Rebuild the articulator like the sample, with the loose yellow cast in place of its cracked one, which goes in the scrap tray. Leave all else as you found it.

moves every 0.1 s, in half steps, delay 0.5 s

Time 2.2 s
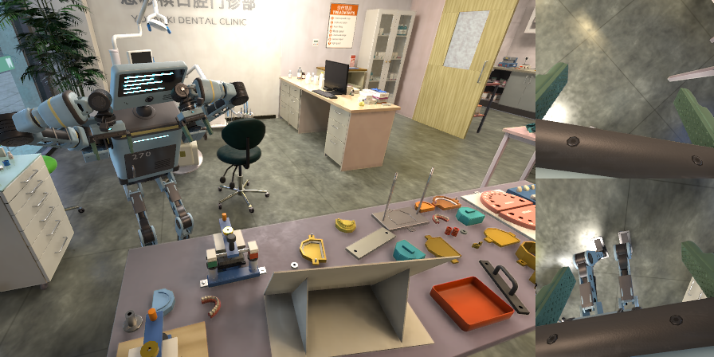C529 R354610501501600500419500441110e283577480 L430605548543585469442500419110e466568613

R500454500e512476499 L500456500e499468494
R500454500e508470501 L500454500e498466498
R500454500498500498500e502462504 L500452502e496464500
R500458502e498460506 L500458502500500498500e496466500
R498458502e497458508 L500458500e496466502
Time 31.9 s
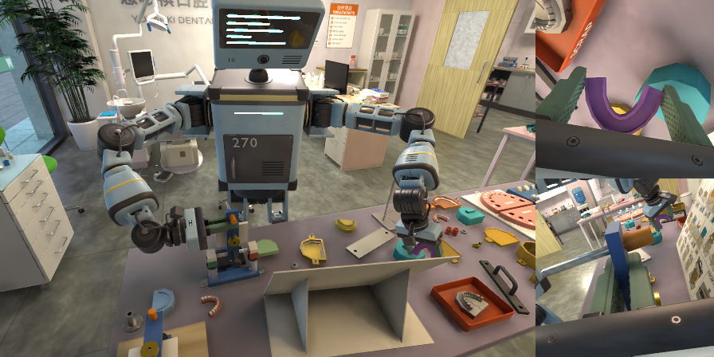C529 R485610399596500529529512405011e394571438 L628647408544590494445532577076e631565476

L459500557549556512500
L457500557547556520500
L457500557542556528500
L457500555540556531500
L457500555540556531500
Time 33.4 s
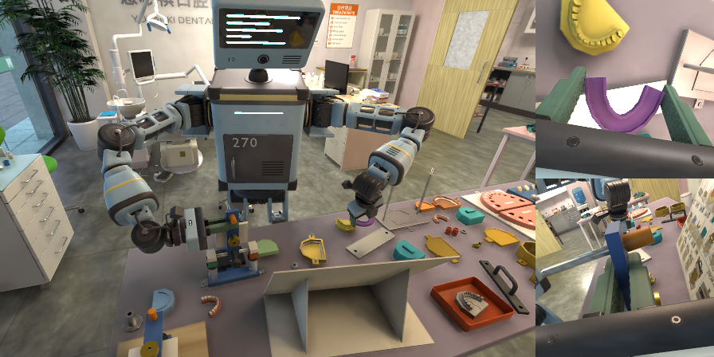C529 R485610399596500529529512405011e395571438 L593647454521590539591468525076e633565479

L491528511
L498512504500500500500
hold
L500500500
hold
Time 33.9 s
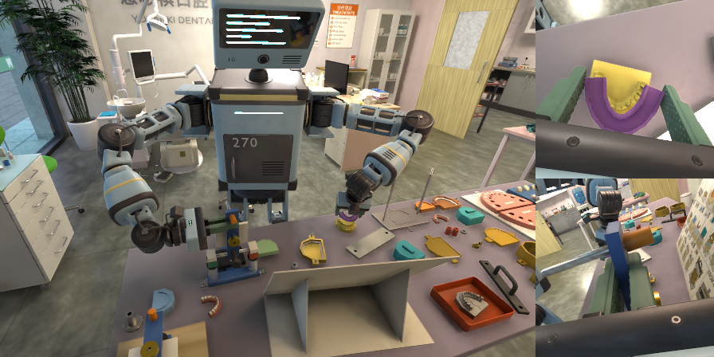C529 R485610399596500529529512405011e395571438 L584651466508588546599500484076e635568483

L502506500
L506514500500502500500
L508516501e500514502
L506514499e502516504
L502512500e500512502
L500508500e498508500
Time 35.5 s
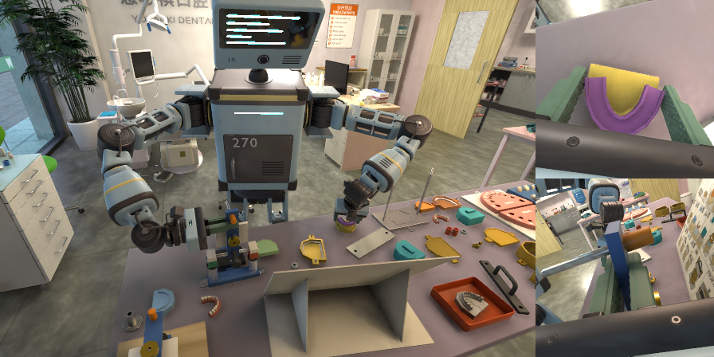C529 R485610399596500529529512405011e394571438 L584659467508588546599500483076e634572481

L502502500508500499500
L500502502514500497500
hold
hold
L500500500500500500500
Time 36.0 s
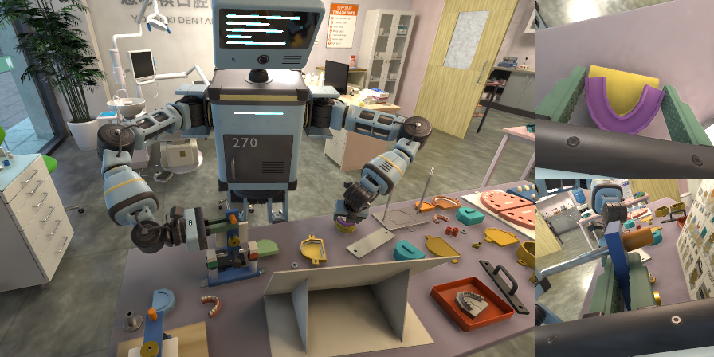C529 R485610399596500529529512405011e394571438 L584658467509585552599500483076e632573478

hold
L500500500500500500512
hold
hold
hold
hold
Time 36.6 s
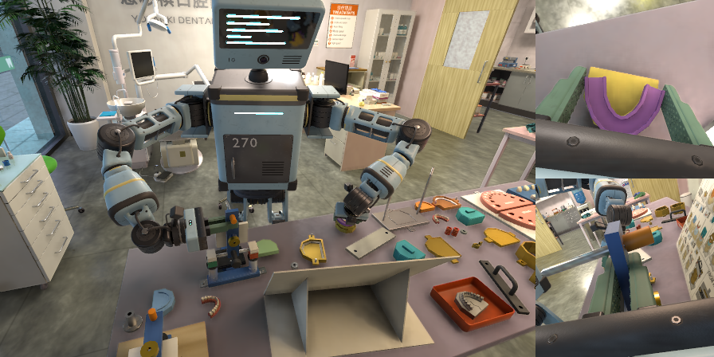C529 R485610399596500529529512405011e394571438 L584659467510581558598500483076e631574475

hold
L500500500500500500487
hold
hold
hold
L500500500502500498500
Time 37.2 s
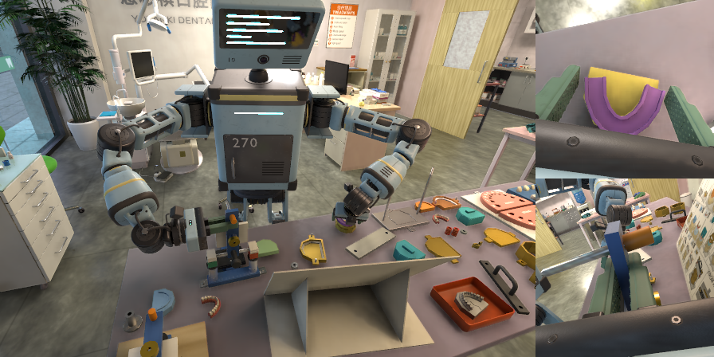C529 R485610399596500529529512405011e394571438 L584659467510581558598500483088e631574475

L500500500506500499500
L500502502508502499500
L500502502510502499500
L502500502510500499500
L500500502512500497500
L500500502510500497500
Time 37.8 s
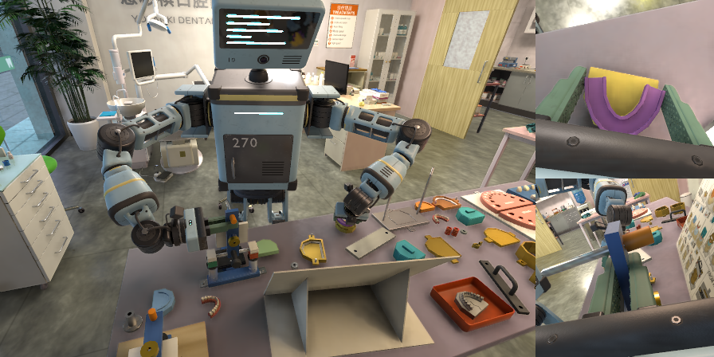C529 R485610399596500529529512405011e394571438 L584659467510580559598500483076e630574475

hold
hold
L500500502
L500498502502500500500
L500498502504500500500
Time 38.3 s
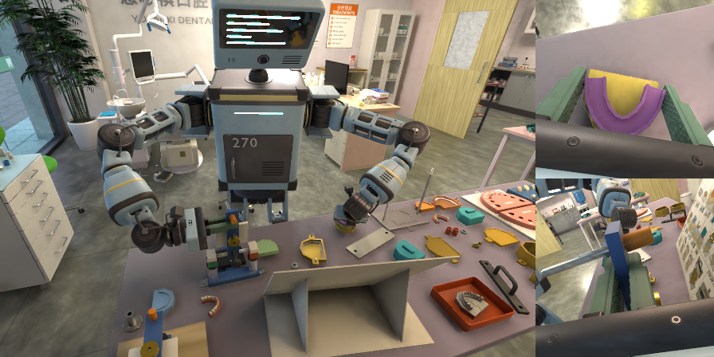C529 R485610399596500529529512405011e394571438 L584659467512574566598500482076e628576471

L500500502506500500500
L500502502508500501500
L500502500508500501500
L500502500506500500500
L500502500506500500500
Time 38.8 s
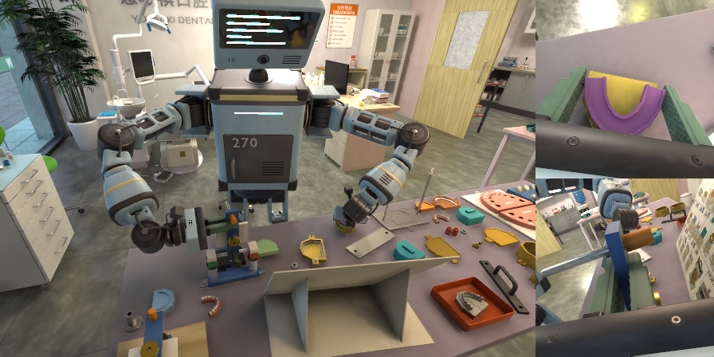C529 R485610399596500529529512405011e394571438 L584659468512572568598500482076e627576470

hold
hold
hold
L500500502500500500512
hold
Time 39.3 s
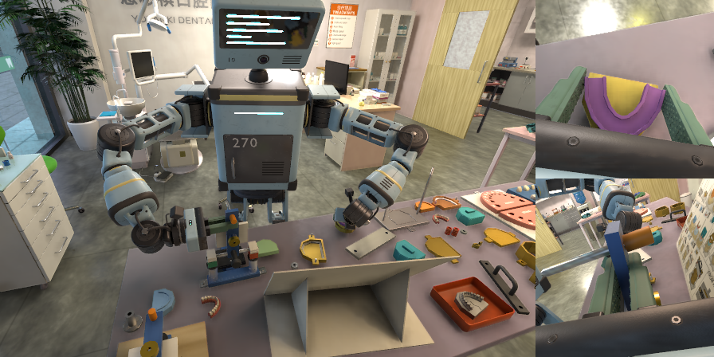C529 R485610399596500529529512405011e394571438 L584659468512568573598502482076e626578468

hold
hold
L500504496492500499500
L499508492480500502500
L499510490472498504500e518482524
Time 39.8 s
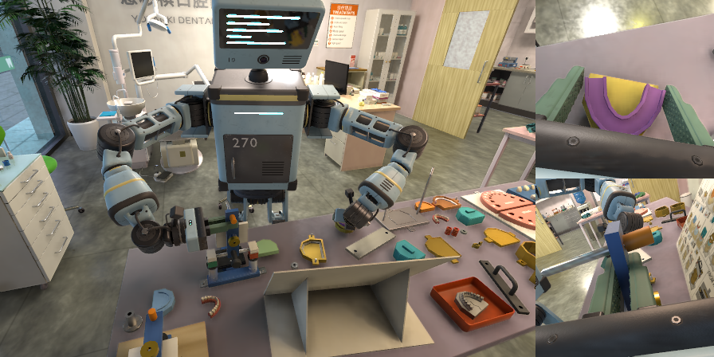C529 R485610399596500529529512405011e394571438 L584659468512567574598503482087e626578468

L499510490470498503500
L497510488470498503500
L497510488470498503500
L499508490476500502486
L500504496488500501500
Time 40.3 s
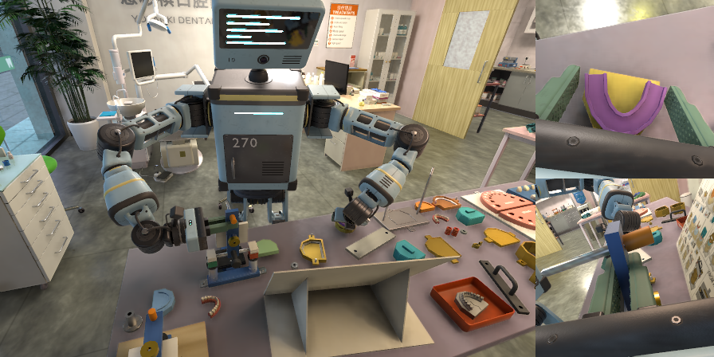C529 R485610399596500529529512405011e394571438 L584660467511574567598502482088e627577470

hold
hold
L500496500
L500486500500500500496
L494464498
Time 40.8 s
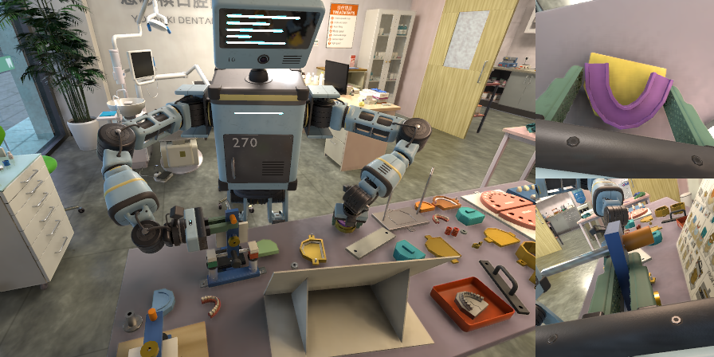C529 R485610399596500529529512405011e395571438 L584662464508588547599500483077e632574478

L486438495
L477430490498496496500
L467442485495486488500
L455460480490472477500e474480454
L448480476483458464500
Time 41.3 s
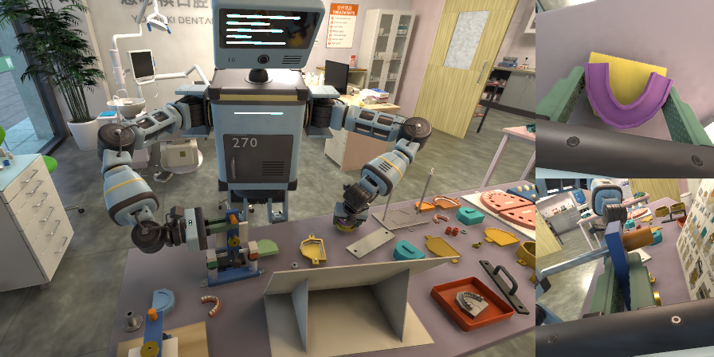C529 R485610399596500529529512405011e395571438 L584660464508588546599500483077e632573478

L446492471480450454500
L442498471478446452500
L438500471476444454500
L438500473471444459500
L438500471465444465500e425492438
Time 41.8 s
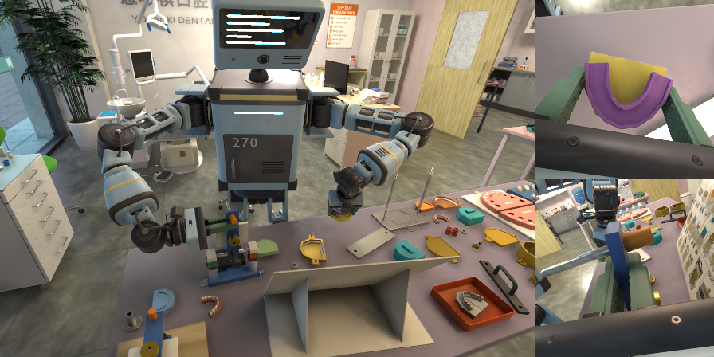C529 R485610399596500529529512405011e395571438 L575646460513590542599486499077e631568475

L436500469458444468500
L436500469456444470500
L436500471456446470500
L436500469454444474500
L434500468453444482500
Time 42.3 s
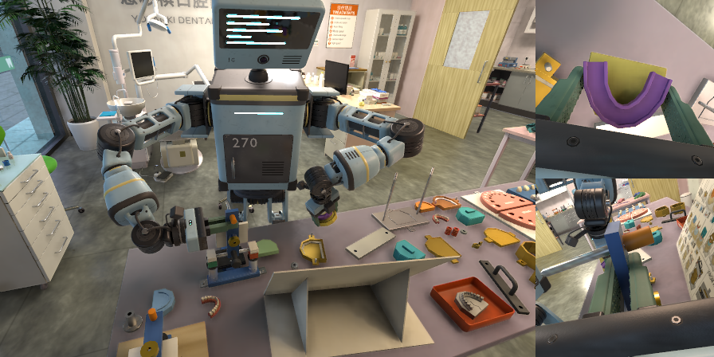C529 R485610399596500529529512405011e394571438 L559645453531589533573456552077e613567454

L434500468451444490500e428494474
L434500468448444494500
L434500468448444496500
L434500468446444498500
L434498468448444502500
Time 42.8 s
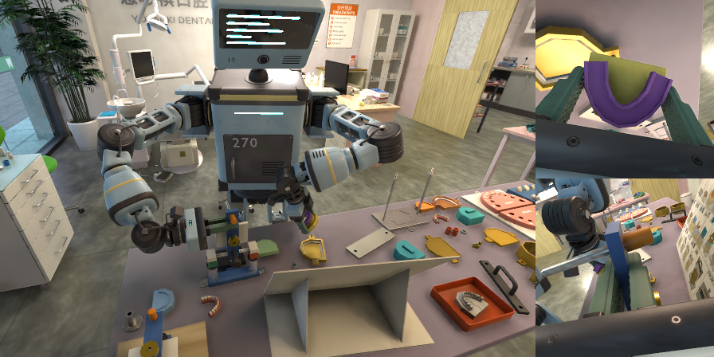C529 R485610399596500529529512405011e395571438 L541645444542589514524474593077e591566440

L432498468451444512500
L430500468452444518500
L430500468452444522500e452504498
L430500470454446524500
L430500468454446526500
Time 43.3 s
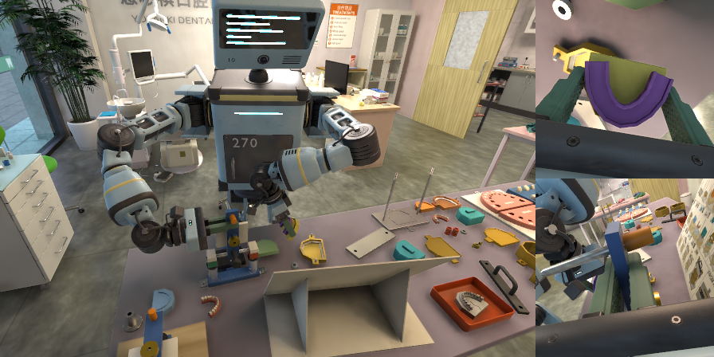C529 R485610399596500529529512405011e394571438 L523645436545589493472521594077e572566434

L430500470457444529500
L430500472465446535500
L428500472468444544500
L430500470470444546500e478520504
L432504472472446544500
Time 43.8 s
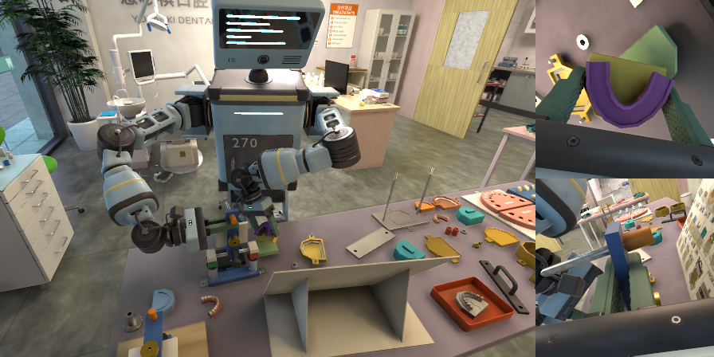C529 R485610399596500529529512405011e394571438 L505645427536590475426544551077e558568433

L440510475474452542500
L451518482481464533500
L469528487491482515500
L483524493
L492514497
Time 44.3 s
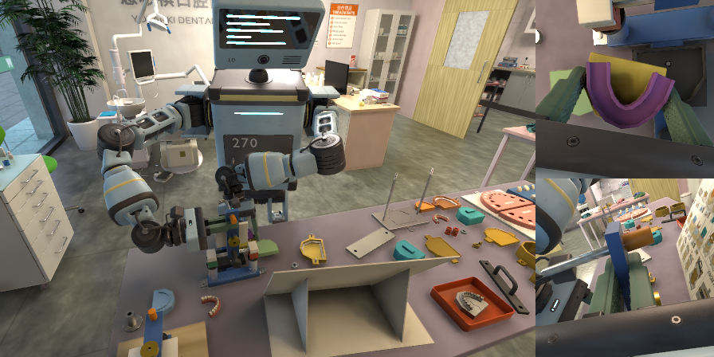C529 R485610399596500529529512405011e394571438 L486645419521590461402520493077e549574434

hold
hold
hold
L502510496496500500500
L503520492494500500500
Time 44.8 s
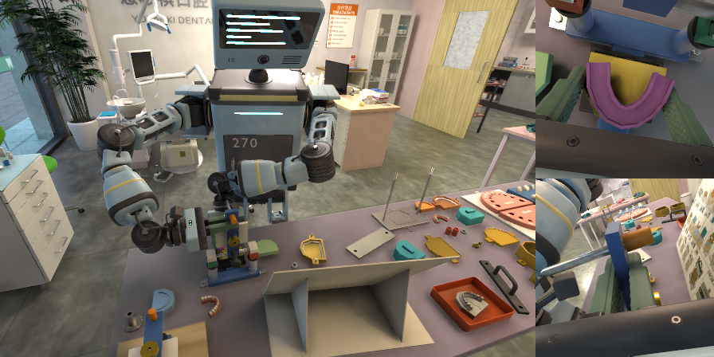C529 R485610399596500529529512405011e394571438 L476651415514588455404500471077e543582436

L502520494494500500500
L502514496e494502501
L500512500
L500510500
hold
hold
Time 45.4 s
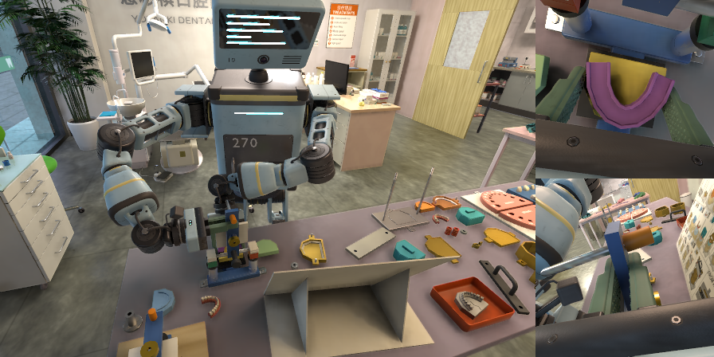C529 R485610399596500529529512405011e394571438 L476654414514587453404499471077e542584437

L500506500500500500515
hold
hold
hold
L502484500
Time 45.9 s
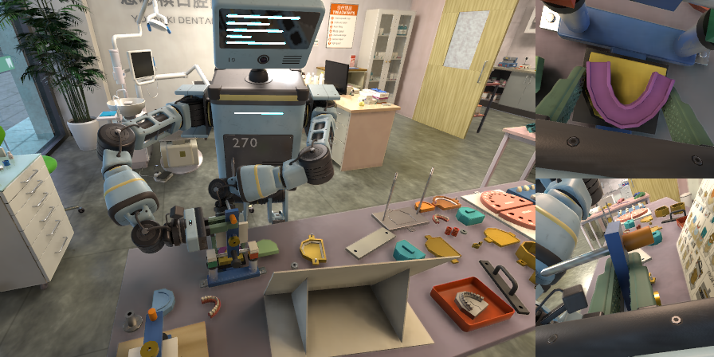C529 R485610399596500529529512405011e394571438 L476656414514587452404499471077e542584437

L502458504
L515450515502500500500
L542460532504500500500e543472490
L565476543506500500500e563478489
L580490553508498501500e575490492
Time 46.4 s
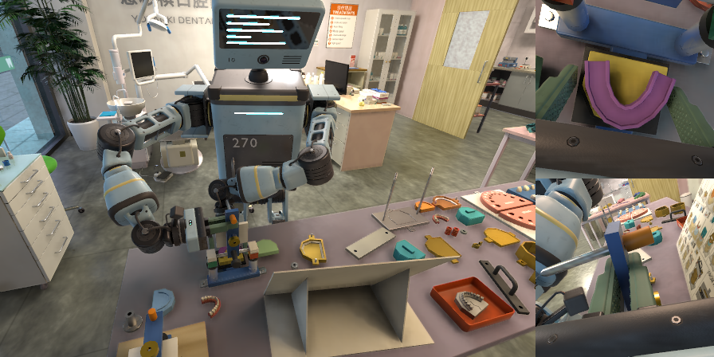C529 R485610399596500529529512405011e394571438 L476657414514587452404499471092e542584437

L582502555508498501500e577500496
L578506551508500501500e572502500
L563514541508500501500e558506503
L544526530e536514505
L523524516e516514503
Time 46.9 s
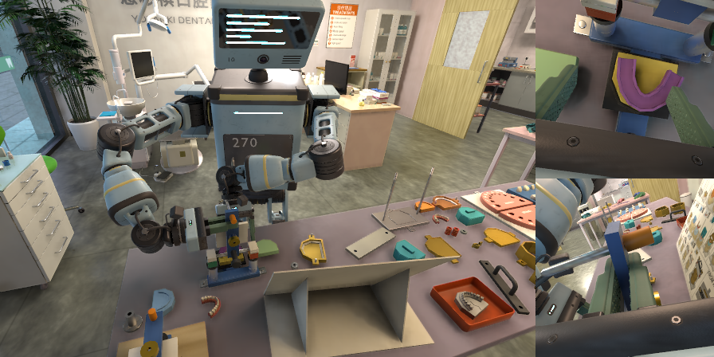C529 R485610399596500529529512405011e395571438 L484647420513588454404499472092e551578435

L507512507e506506502
Le500502500
hold
L500502500
hold
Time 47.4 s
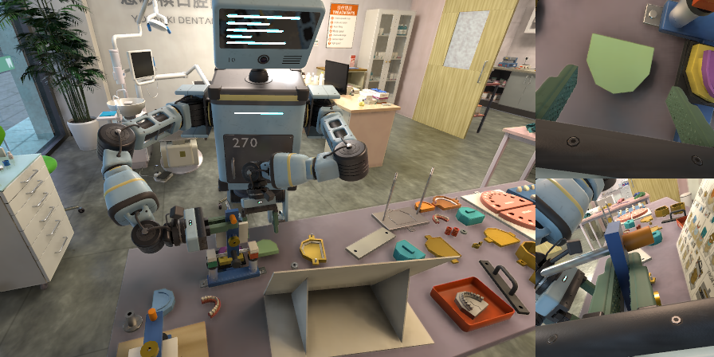C529 R485610399596500529529512405011e394571438 L502650432512591459404500471092e567580435

L500502498
L503516488
L508530477
L508534473
L506532476
L505526484
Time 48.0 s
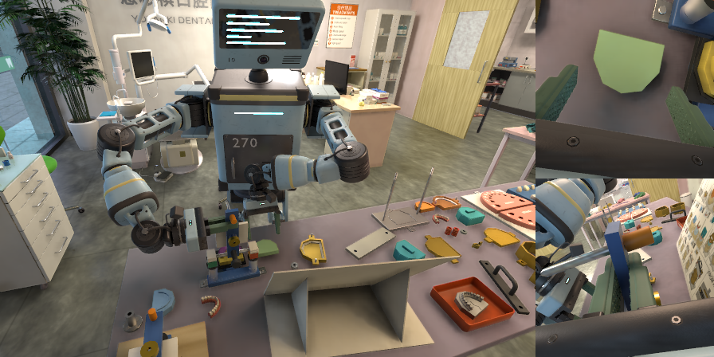C529 R485610399596500529529512405011e394571438 L503651433513591460404500471092e568581435

L505520490
L502512494
L500506496
hold
hold
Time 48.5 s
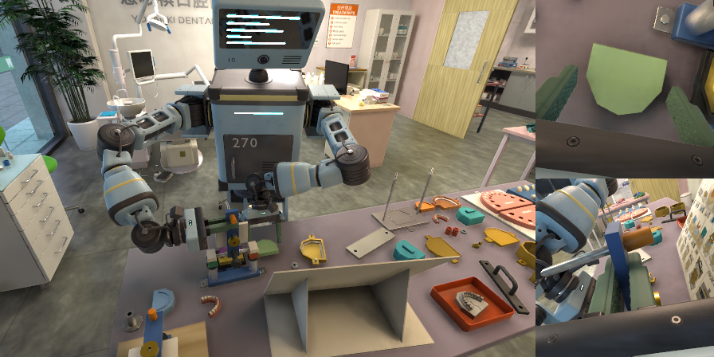C529 R485610399596500529529512405011e394571438 L505658428513591460404500471092e569584436

L500500502500502500482
hold
hold
hold
hold
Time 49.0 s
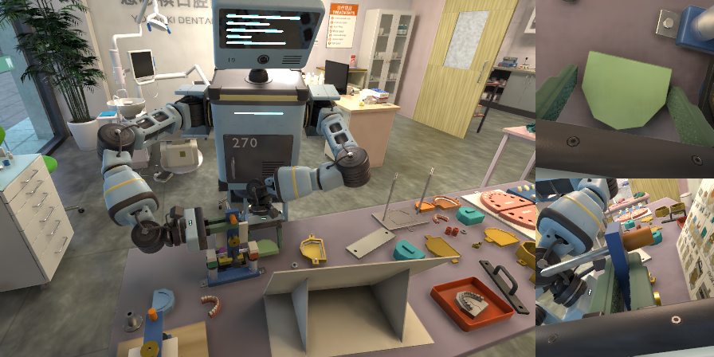C529 R485610399596500529529512405011e394571438 L505661426513591460404500471092e570585436

L500492498
L500480498e500482496
L492456497e499468494
L484436495e493462491
L473432490e483462493
L461442485e471470492
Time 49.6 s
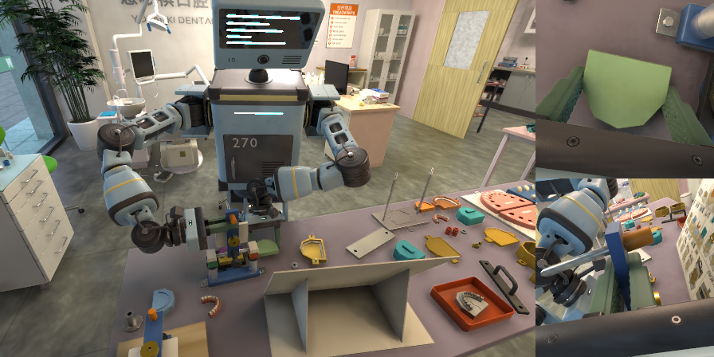C529 R485610399596500529529512405011e394571438 L505661426512591459404500472077e570585436

L442458477e450480494
L426476472500498500500e434492497
L416484467e426498500
L418490469e425500504
L432492474
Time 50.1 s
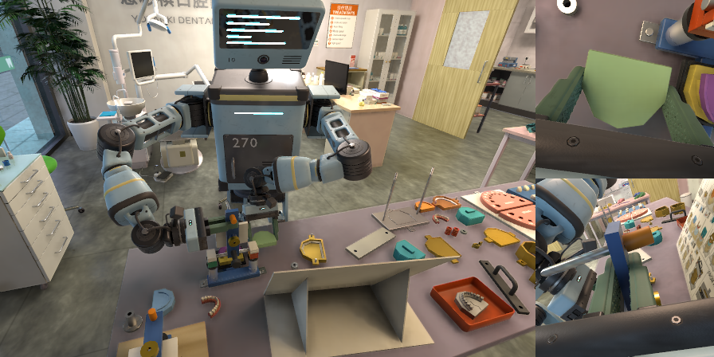C529 R485610399596500529529512405011e394571438 L502649425512591459404500472077e568578435

L451492480
L475498490
hold
L500500500
hold
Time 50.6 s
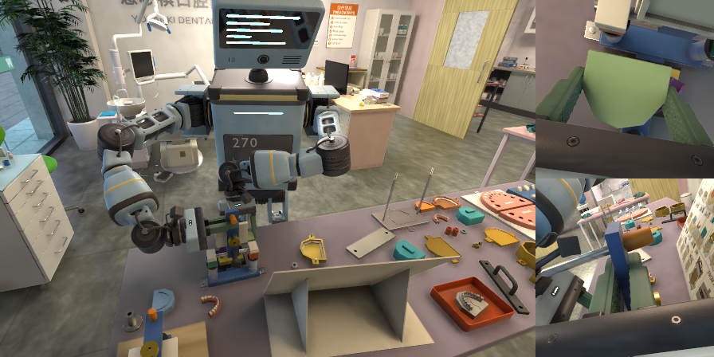C529 R485610399596500529529512405011e395571438 L483642417513591460404501471077e551575434

L500500500
L500508498500504500500
L502516498500508500500
L502518498500510500500
L500516500
L500512500500504500500
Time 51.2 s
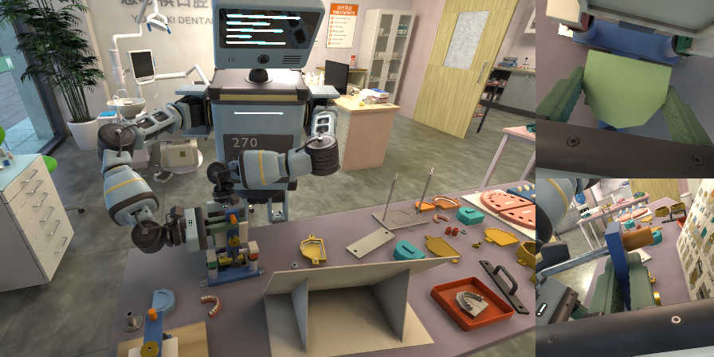C529 R485610399596500529529512405011e395571438 L476641415512591460404500471077e545576435

L500510500500500500500
L500504500500490500500
L498502502500482500500
L498500502500490500500
L500502502500502500500
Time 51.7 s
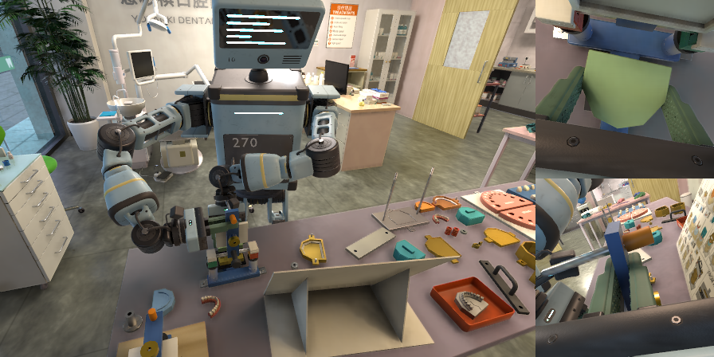C529 R485610399596500529529512405011e395571438 L476645414510591459403500476077e546577435

hold
hold
hold
L500502500500500500515
hold
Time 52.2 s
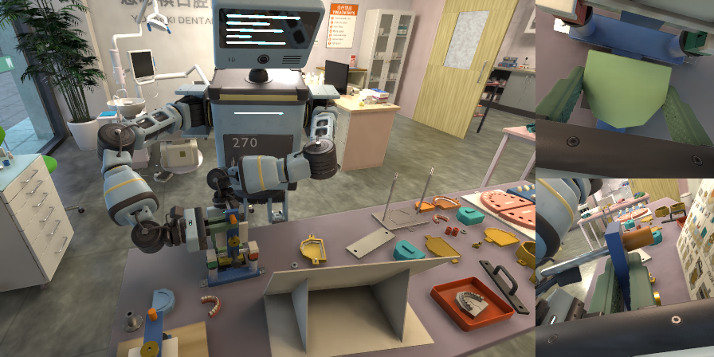C529 R485610399596500529529512405011e395571438 L476646415513591460405500470077e544579436

hold
hold
L498486504
L497464508e500476496
L507454517e511468493
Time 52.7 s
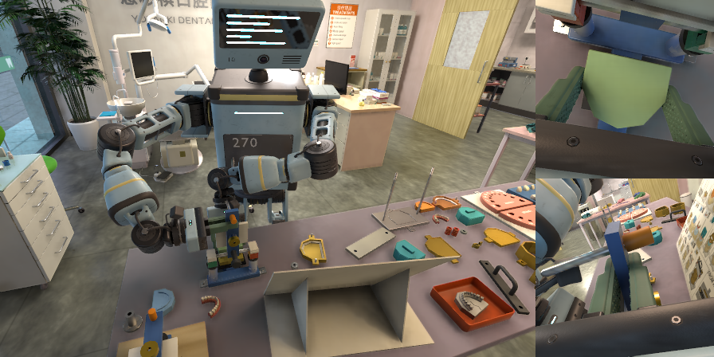C529 R485610399596500529529512405011e395571438 L476646414512591460404500471086e544579436

L526458524e529472492
R500500504496500498500 L556470525e555480493
R497498512488500497500 L587476519e585480493
R494500522478500494500 L607482515e603482496
R489500533469500489500 L611484515e610482503
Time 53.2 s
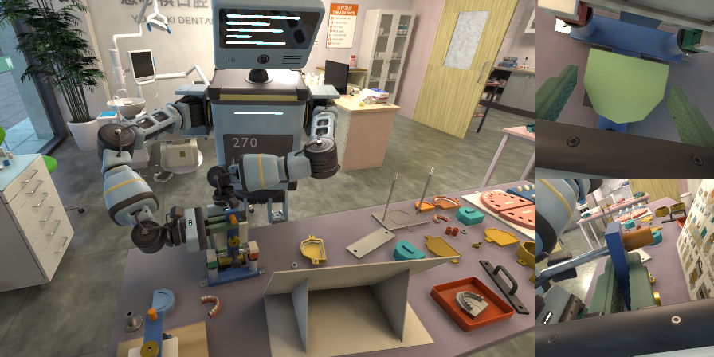C529 R485610399596500529529512405011e395571438 L476643415512591460404500471092e544577435

R486504543459500487500 L611482515e609482513
R484508549453502486500 L609482515e611480521
R484514549451502486500 L597486514e596482526
R484520549451500486500 L577490510e576486524
R484524547451500486500 L548492506
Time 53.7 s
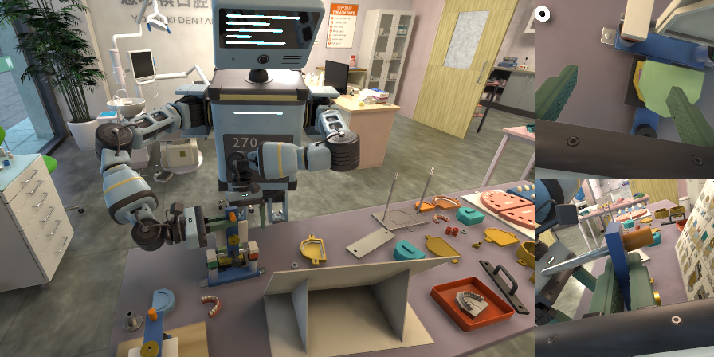C529 R485610401596500530529503405011e392571439 L493635421512591459404500471092e562571434

R484528547449500484500
R486534543451500484500 L502498500
R487536539451500484500
R487540535451500486500 L500500500
R490544529451500486500e491528517
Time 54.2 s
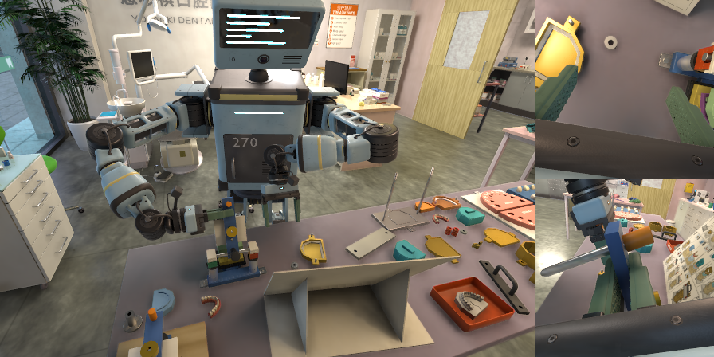C529 R481612414596500529527460412011e381574447 L520631425512591459404500472092e589566439

R492546525451502484500e495530514
R494548520453502484500
R495544514459500487500
R498536506467500489500
R500530502473500492500
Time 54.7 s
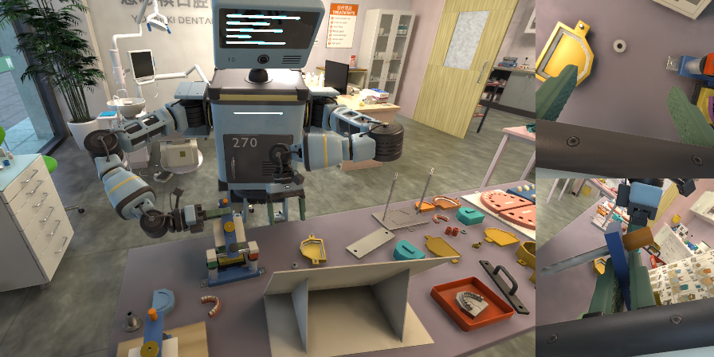C529 R477623426596500530518419445011e374584455 L522630425512591459404500471092e591566440

R500524500479502492500
R500518498484502495500
R500512498488502495500
R500508498492500497500
R500506498494500498500
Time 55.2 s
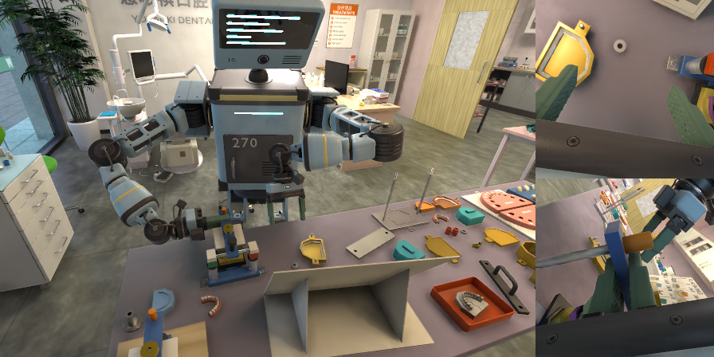C529 R475635431595500530506402480011e375592457 L522630425512591459404500471092e591566440

R500506500494502498500
R500506500494502498500
R500508500494500496500
R500508500492500495500
R502506502494500498500
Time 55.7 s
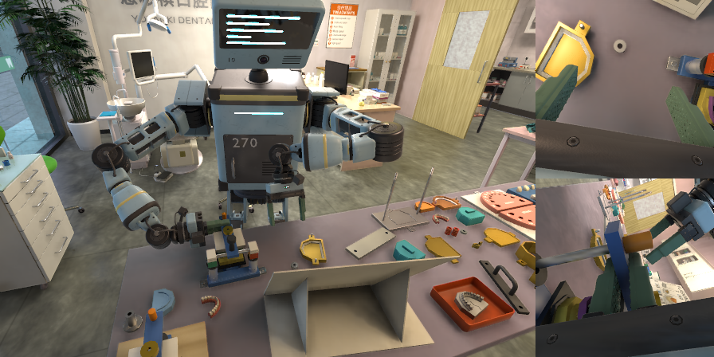C529 R475639432595501530503400493011e375595458 L522630425512591460404500471092e591566440

hold
R500502500
hold
hold
R500502500500500500521
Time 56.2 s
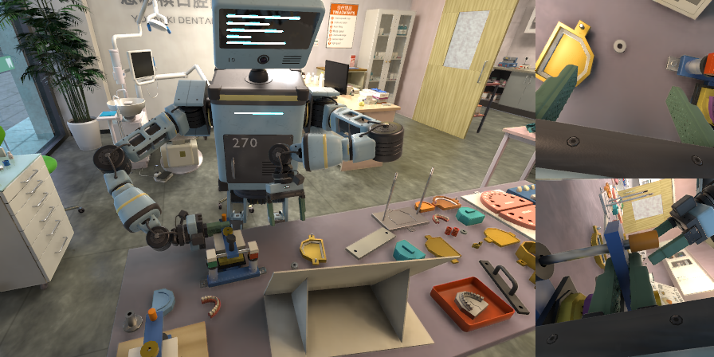C529 R475641432596500529500400500011e376596459 L522630425512591460404500471092e591566440

hold
hold
hold
R492500497
R478500494
R461498489
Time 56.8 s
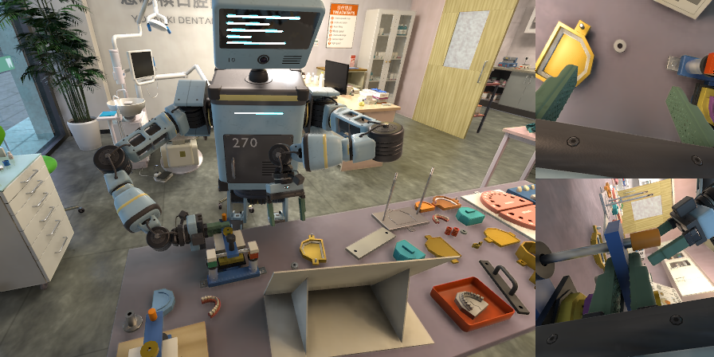C529 R475641432596500529500400501013e376597459 L522630425512591460404500471092e591566440

R445498483
R432494476502500500528e485482509
R422488471e485478507
R414480467500500500500e483478507
R411478464
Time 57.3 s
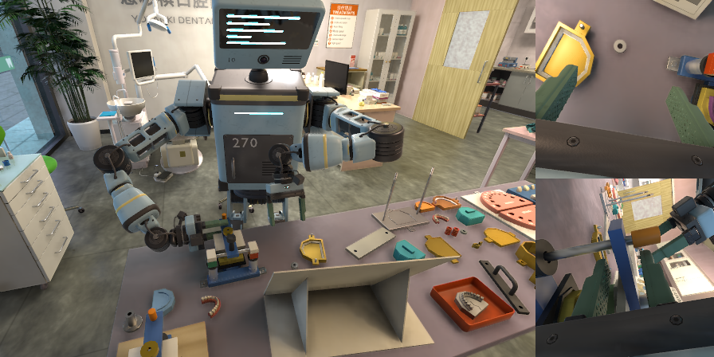C529 R473641431596500529500400501032e375596459 L522630425512591460404500471092e591566440

R420478467
R438482473
R461488483
hold
hold
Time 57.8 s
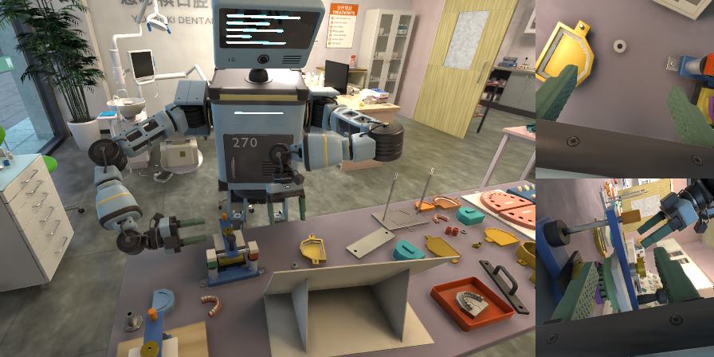C529 R454639424596500529500400500060e371592462 L522630425512591460404500471092e591566440

hold
R500500500
hold
hold
hold
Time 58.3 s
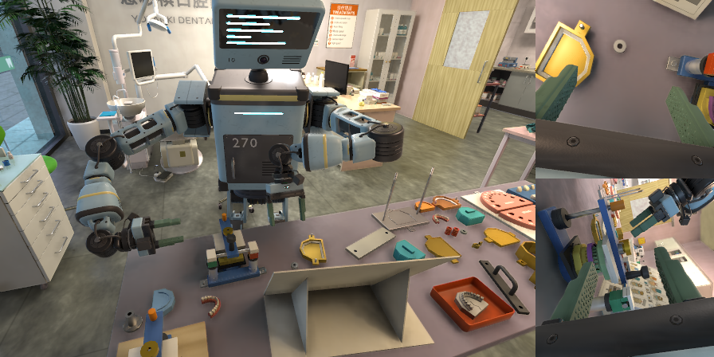C529 R440635418596500529500400500060e369589463 L522630425512591460404500471092e591566440

hold
hold
hold
hold
hold
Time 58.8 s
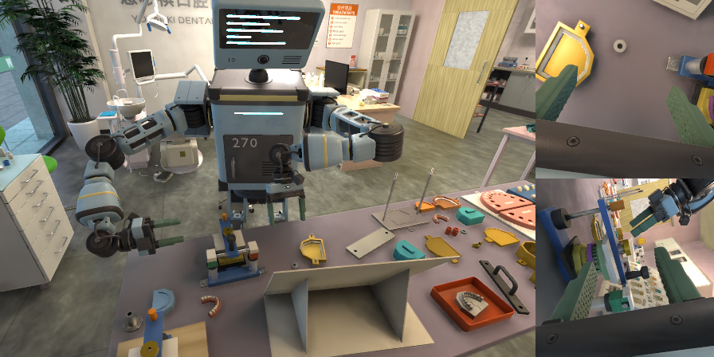C529 R440635418596500529500400500060e369589463 L522630425512591460404500471092e591566440

hold
hold
hold
hold
hold
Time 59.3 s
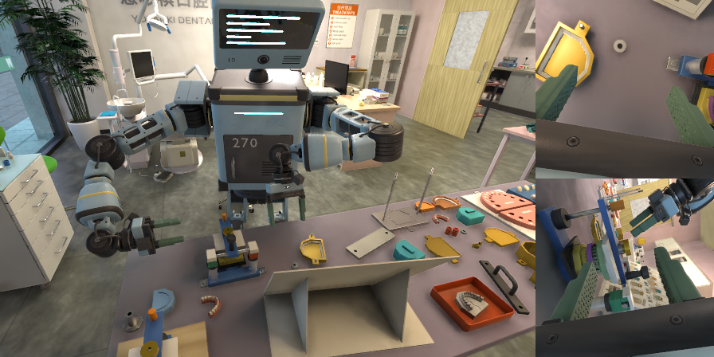C529 R440635418596500529500400500060e369589463 L522630425512591460404500471092e591566440

done
